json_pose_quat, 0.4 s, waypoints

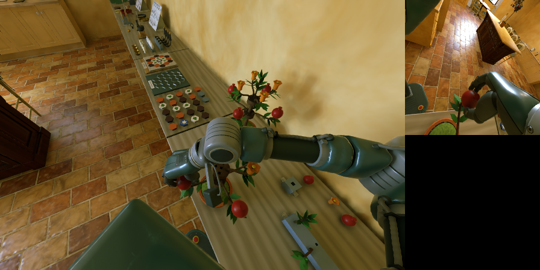R 215 177 1158, 3 -3 -100, -52 85 -4, 40, tips 15 18 124, 24 73 125, 6 74 125, -11 43 56, -22 41 51. Base. Camera 116 40 1595, 50 34 -79, 56 -83 0
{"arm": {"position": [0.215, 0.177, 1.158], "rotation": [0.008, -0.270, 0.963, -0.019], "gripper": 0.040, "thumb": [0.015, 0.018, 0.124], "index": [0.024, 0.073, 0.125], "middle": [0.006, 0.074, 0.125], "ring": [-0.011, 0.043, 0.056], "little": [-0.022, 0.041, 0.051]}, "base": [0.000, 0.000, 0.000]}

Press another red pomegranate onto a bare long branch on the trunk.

{"arm": {"position": [0.216, 0.179, 1.157], "rotation": [0.006, -0.270, 0.962, -0.021], "gripper": 0.025, "thumb": [0.016, 0.039, 0.119], "index": [0.023, 0.063, 0.123], "middle": [0.006, 0.063, 0.122], "little": [-0.022, 0.042, 0.051]}, "base": [0.000, 0.000, 0.001]}
